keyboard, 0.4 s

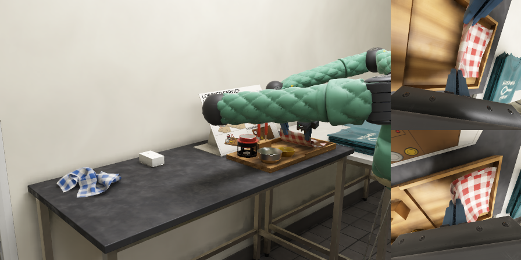R 428 510 1895, 29 96 -7, 74 -18 65, 3. L 505 509 1801, 14 89 44, 69 -41 60, 3. Base. Camera 583, 0 25 97, 100 1 0

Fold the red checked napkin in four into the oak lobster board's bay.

R> a18 f25 s16 i1 l1 x2 L> a20 f26 s17 i2 l2 z3
